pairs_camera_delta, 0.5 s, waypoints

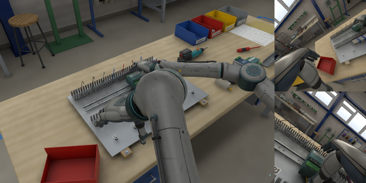R 4 -79 1131, -29 50 81, -55 -78 29, 93, tips 15 -10 122, 21 103 119, 4 105 123, -13 105 119, -28 102 98. L -32 95 552, 0 74 67, 80 40 -45, 93, tips 15 10 122, 21 -103 119, 4 -105 123, -13 -106 119, -28 -102 98. Camera 766, 0 -74 -67

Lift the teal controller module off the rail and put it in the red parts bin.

R: position x=-4 y=-9 z=-1 thumb thumb_x=+0 thumb_y=+0 thumb_z=+0 index index_x=+0 index_y=+0 index_z=+0 ring ring_x=+0 ring_y=+0 ring_z=+0 | L: position x=+0 y=+0 z=+0
